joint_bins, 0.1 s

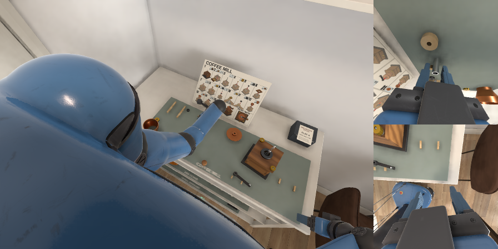R joints 20 -5 124 11 -108 -40, 415 -292 173, 23 11 -97, 43 -90 0, 69. L joints 7 26 57 -27 -79 -96, 583 378 46, 3 45 -89, -100 6 0, 30. Torso joints 730. Base. Camera 82 47 882, 40 37 -84, 67 -74 0

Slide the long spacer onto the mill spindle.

128 128 128 128 128 128 188 128 128 128 128 128 128 28 128 128 128 128
